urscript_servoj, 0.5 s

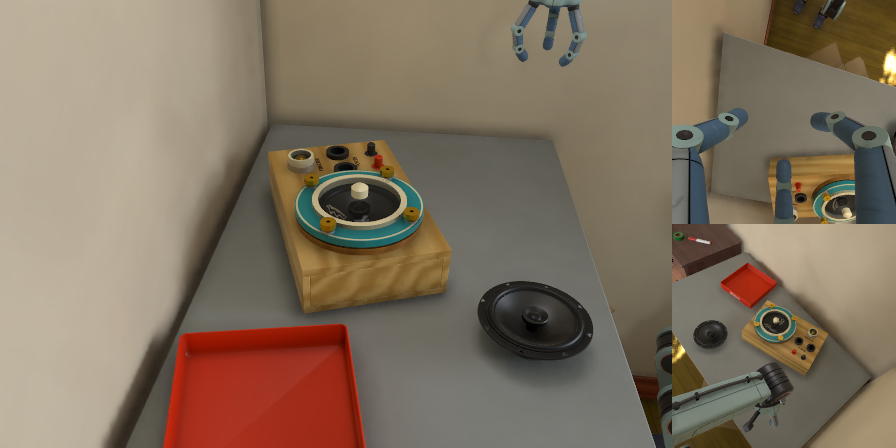R joints -3 19 93 0 65 -86, 499 27 275, -1 0 -100, 2 100 0, 71, tips 0 -50 147, 35 20 147, -35 20 147. Torso joints 318. Base. Camera 473 1225 688, 28 -77 -58, -94 -34 1
servoj([-0.0558, 0.3339, 1.6187, -0.0072, 1.1265, -1.4947])
rq_move(128)
set_thumb([0.000, -0.050, 0.147])
set_index([0.035, 0.020, 0.147])
set_middle([-0.035, 0.020, 0.147])
set_torso([0.318])
set_base([0.000, 0.000, 0.0000])

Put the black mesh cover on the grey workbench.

servoj([-0.1429, 0.5021, 1.5290, -0.0145, 1.0393, -1.3974])
rq_move(171)
set_thumb([0.000, -0.038, 0.146])
set_index([0.025, 0.014, 0.146])
set_middle([-0.025, 0.014, 0.146])
